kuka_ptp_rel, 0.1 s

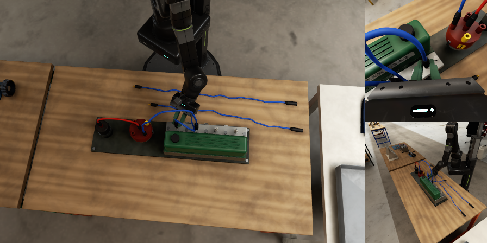R joints -54 38 113 -90 31 134, 448 342 123, 66 4 -75, 5 -100 -1, 16. Torso joints 466. Base. Camera 759 653 1434, -24 -21 -95, -59 81 -4

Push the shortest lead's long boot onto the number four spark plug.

PTP_REL {A1 0.02, A2 0.05, A3 0.02, A4 -0.17, A5 -0.01, A6 0.17}
GRIP(0.4)
